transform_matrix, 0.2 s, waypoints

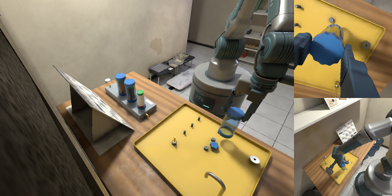R 375 263 174, 0 0 -100, -13 99 0, 55. Base. Camera 857 328 569, -47 -61 -64, -77 63 -4
matrix: -0.991 -0.135 0.003 0.375 -0.135 0.991 0.002 0.263 -0.004 0.002 -1.000 0.174; gripper: 0.055
base: 0.000 0.000 0.000

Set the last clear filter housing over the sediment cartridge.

matrix: -0.938 -0.346 0.004 0.389 -0.346 0.938 -0.006 0.219 -0.002 -0.007 -1.000 0.203; gripper: 0.045
base: 0.000 0.001 0.000
